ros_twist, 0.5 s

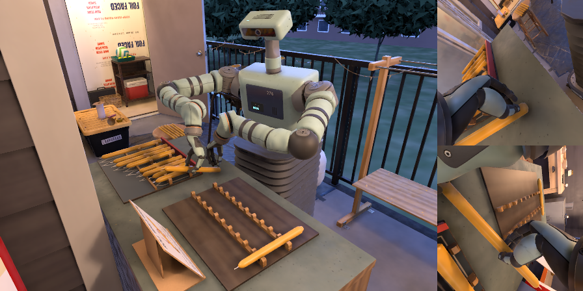R 531 -11 946, 43 -30 -85, 11 96 -28, 15, tips 14 25 104, 18 53 105, 4 53 105. L 387 -22 898, 8 16 -98, -9 98 15, 5, tips 13 -31 104, 18 -49 106, 3 -49 105. Base. Camera 1080 710 1468, -63 -64 -44, -70 71 -4

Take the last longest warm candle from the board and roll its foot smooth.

right_twist: {linear: {x: 0.001, y: -0.007, z: 0.001}, angular: {x: 0.01, y: 0.00, z: 0.00}}
right_gripper: {position: 0.001}
right_thumb: {thumb_x: 0.000, thumb_y: 0.000, thumb_z: 0.000}
right_index: {index_x: 0.000, index_y: 0.000, index_z: 0.000}
right_middle: {middle_x: 0.000, middle_y: 0.000, middle_z: 0.000}
left_twist: {linear: {x: 0.001, y: -0.007, z: -0.001}, angular: {x: 0.00, y: 0.00, z: 0.00}}
left_gripper: {position: 0.007}
left_thumb: {thumb_x: 0.000, thumb_y: 0.000, thumb_z: 0.000}
left_index: {index_x: 0.000, index_y: 0.000, index_z: 0.000}
left_middle: {middle_x: 0.000, middle_y: 0.000, middle_z: 0.000}
cmd_vel: {linear: {x: 0.000, y: -0.001}, angular: {z: -0.001}}
